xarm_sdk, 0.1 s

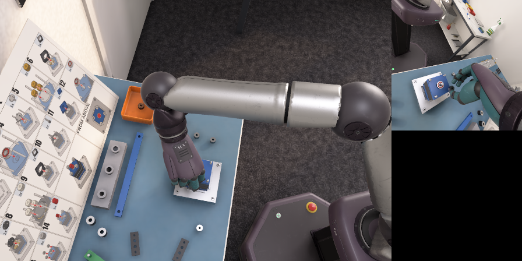R 493 -233 123, 2 0 -100, -24 97 -1, 16, tips 15 31 125, 24 62 125, 7 62 125, -10 40 66, -21 39 60. Base. Camera 584 14 925, -15 -40 -91, -97 24 6
arm.set_servo_cartesian([492.6, -233.4, 123.3, -179.6, 1.0, -166.2])
arm.set_gripper_position(143)
arm.move_thumb(15.0, 31.2, 124.6)
arm.move_index(24.2, 62.4, 125.4)
arm.move_middle(6.6, 62.3, 124.9)
arm.move_ring(-9.9, 40.2, 65.9)
arm.move_little(-21.4, 39.2, 59.6)
base.move(0.0, 0.0, 0.0)

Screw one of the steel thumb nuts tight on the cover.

arm.set_servo_cartesian([492.6, -233.8, 112.5, -180.1, 0.0, -145.7])
arm.set_gripper_position(142)
arm.move_thumb(15.0, 30.4, 124.7)
arm.move_index(24.3, 62.9, 125.5)
arm.move_middle(6.6, 62.0, 124.9)
arm.move_ring(-9.9, 40.3, 65.5)
arm.move_little(-20.7, 39.3, 59.2)
base.move(-0.1, 0.1, 0.0)
